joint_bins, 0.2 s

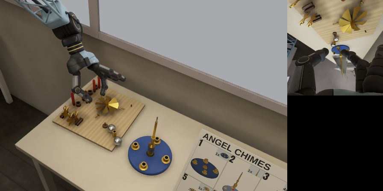R joints -3 60 -15 85 -19 57 51, 710 -206 161, -36 -44 -82, 72 -69 5, 39, tips 0 -32 176, 30 124 157, 0 29 178, -30 124 157. Torso joints 638. Camera 24 -406 852, 72 1 -70, 10 -99 9

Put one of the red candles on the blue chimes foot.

117 127 129 134 117 117 122 66 128 128 128 128 128 128 128 128 128 128 128 128 128
